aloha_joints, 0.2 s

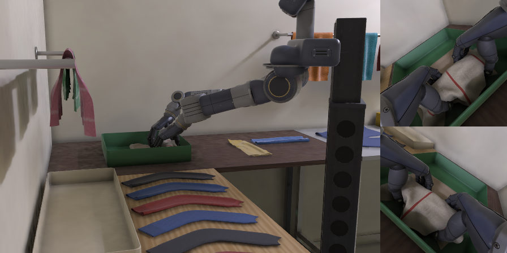R joints 33 70 -75 41 103 -64 -46, 641 -198 22, -14 18 -97, 70 72 3, 64, tips 15 7 124, 21 86 125, 4 86 125, -13 87 122, -28 89 109. L joints -7 73 -91 62 34 -72 102, 586 -114 21, 10 -20 -97, -95 -31 -3, 53, tips 15 -14 125, 20 -83 125, 4 -80 125, -12 -76 122, -27 -78 109. Torso joints 487. Base. Camera -28 1544 468, 29 -94 -19, -96 -29 0
[-0.126, 1.272, -1.588, 1.074, 0.602, -1.251, 1.784, 0.55, 0.015, -0.014, 0.125, 0.020, -0.083, 0.125, 0.004, -0.080, 0.125, -0.012, -0.076, 0.122, -0.027, -0.078, 0.109, 0.577, 1.221, -1.309, 0.720, 1.791, -1.111, -0.797, 0.67, 0.015, 0.007, 0.124, 0.021, 0.086, 0.125, 0.004, 0.086, 0.125, -0.013, 0.087, 0.122, -0.028, 0.089, 0.109, 0.487, 0.000, 0.000, 0.000]

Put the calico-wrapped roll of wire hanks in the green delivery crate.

[-0.120, 1.272, -1.582, 1.079, 0.609, -1.247, 1.782, 0.55, 0.015, -0.013, 0.125, 0.021, -0.082, 0.125, 0.004, -0.081, 0.125, -0.012, -0.077, 0.122, -0.028, -0.079, 0.109, 0.573, 1.228, -1.314, 0.718, 1.786, -1.116, -0.786, 0.78, 0.015, -0.001, 0.124, 0.021, 0.094, 0.125, 0.004, 0.094, 0.125, -0.013, 0.095, 0.122, -0.028, 0.093, 0.108, 0.487, 0.000, 0.000, 0.000]
